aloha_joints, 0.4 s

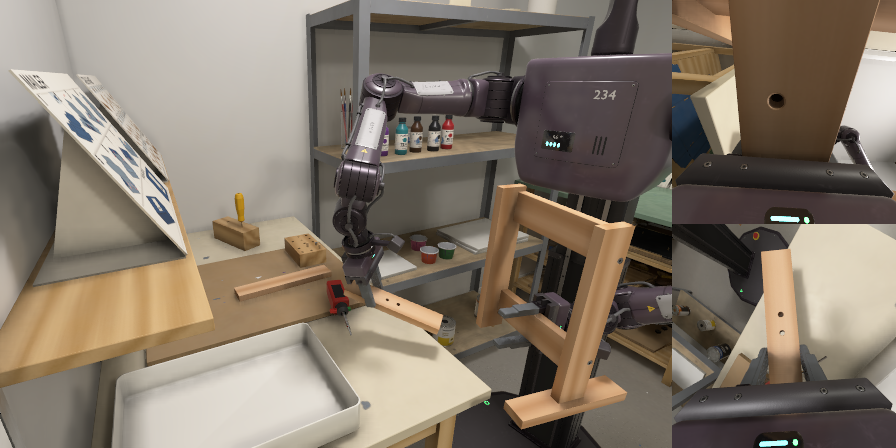R joints 94 31 -124 77 -69 25 19, 482 -218 118, -29 6 -95, 86 44 -23, 43. L joints 6 37 -91 99 66 8 -63, 368 29 115, 90 -43 2, -2 1 100, 59. Torso joints 820. Base. Camera 1006 320 574, -57 -74 -36, -79 61 -1
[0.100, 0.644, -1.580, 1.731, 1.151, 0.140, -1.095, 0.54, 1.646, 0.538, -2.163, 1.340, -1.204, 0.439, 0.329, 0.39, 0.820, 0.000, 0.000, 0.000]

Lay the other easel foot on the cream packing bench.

[0.103, 0.652, -1.583, 1.750, 1.146, 0.126, -1.112, 0.45, 1.548, 0.391, -2.214, 1.188, -1.095, 0.566, -0.107, 0.30, 0.819, 0.000, 0.000, 0.000]
